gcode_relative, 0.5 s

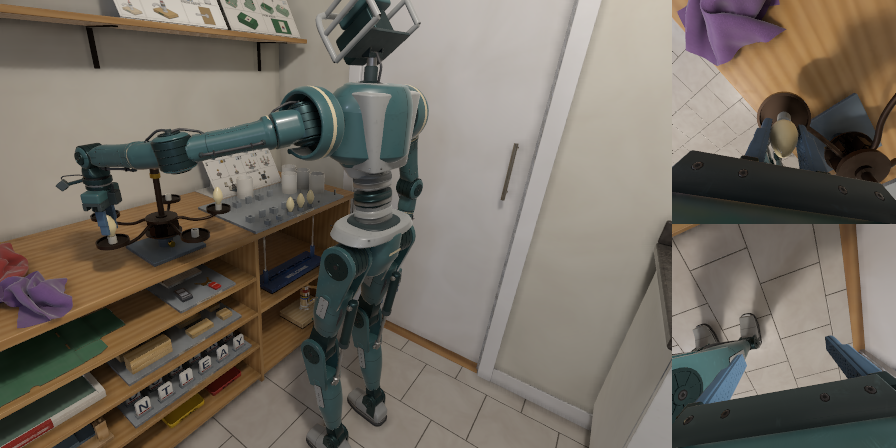R 83 -329 482, 0 0 -100, 0 -100 0, 110. L 475 590 960, 0 -1 -100, 71 -70 1, 33. Base. Camera -626 871 1421, 60 -69 -41, -74 -67 5

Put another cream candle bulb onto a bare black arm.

T2 G91 G1 X0.2 Y-0.2 Z-0.5 A-0.1 B0.4 C34.1 S48.1
